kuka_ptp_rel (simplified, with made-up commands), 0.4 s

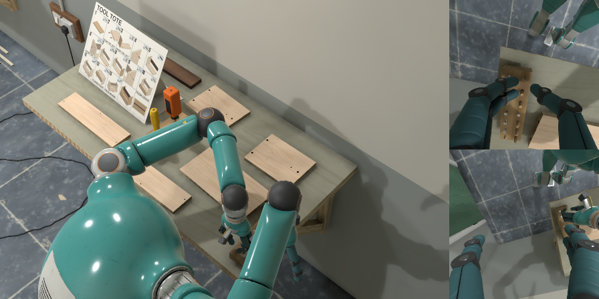R joints 48 137 16 107 -34 105 128, 317 -304 326, 0 0 -100, 0 100 0, 126, tips 0 -75 146, 12 74 147, -12 74 147. L joints 126 27 -72 112 -81 91 -133, 324 -86 69, 1 0 -100, -41 91 -1, 18, tips 0 19 145, 12 -17 146, -12 -17 146. Torso joints 361. Base. Camera -165 -908 1605, 32 57 -76, 85 -52 -3

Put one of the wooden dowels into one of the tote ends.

L: PTP_REL {A1 -1.43, A2 -0.61, A3 -1.52, A4 0.18, A5 -2.07, A6 -1.09, A7 0.20}
L: GRIP(18.1)
